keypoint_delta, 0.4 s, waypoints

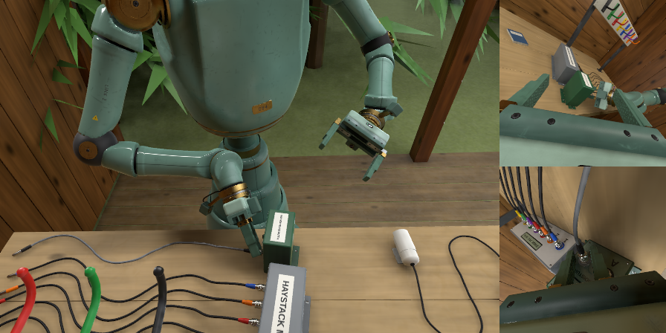R -16 645 422, 34 60 -72, 12 73 67, 26. L 194 500 557, -57 12 -81, -77 -41 48, 110. Base. Camera 694, -3 68 74, 100 5 0

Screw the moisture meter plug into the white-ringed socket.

R504533521495453484487423437 L500500500
